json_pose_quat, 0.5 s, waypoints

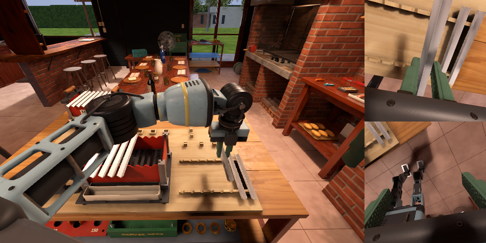R 350 -254 334, 0 0 -100, 0 -100 0, 110. L 500 -3 138, 0 0 -100, 30 -95 1, 19. Base. Head 17 34. Camera 104 25 525, 79 24 -56, 29 -96 0
{"right": {"position": [0.350, -0.254, 0.334], "rotation": [0.000, -1.000, 0.000, -0.002], "gripper": 0.110}, "left": {"position": [0.500, -0.003, 0.138], "rotation": [0.002, 0.988, 0.152, 0.002], "gripper": 0.019}, "base": [0.000, 0.000, 0.000], "head": [0.294, 0.600]}

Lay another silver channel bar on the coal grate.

{"right": {"position": [0.350, -0.254, 0.335], "rotation": [0.000, -1.000, 0.000, 0.000]}, "left": {"position": [0.469, 0.106, 0.185], "rotation": [0.001, 0.988, 0.155, -0.002], "gripper": 0.000}}
